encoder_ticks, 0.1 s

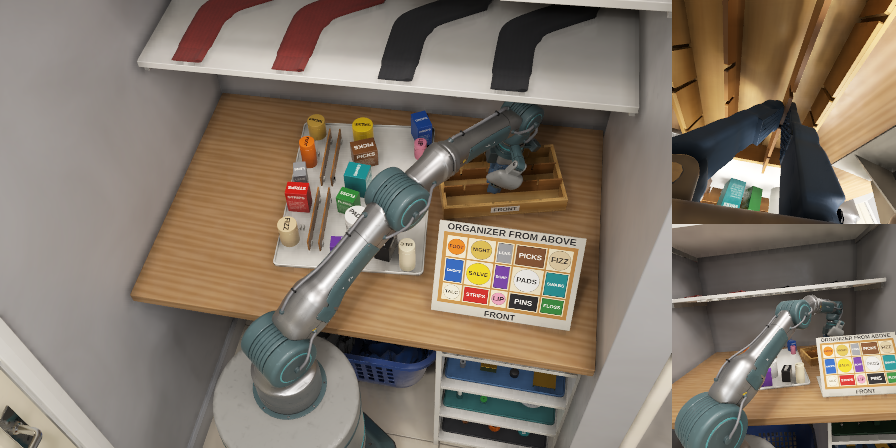R joints 33 53 45 5 91 -142, 620 -363 49, -8 16 -98, -95 -31 2, 3. Torso joints 12. Base. Camera -626 -467 1526, 56 25 -79, 29 -95 -9
2429,2654,2556,2108,3080,432,3,12,0,0,2048

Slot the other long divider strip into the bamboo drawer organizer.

2428,2651,2572,2106,3064,432,0,12,0,0,2048
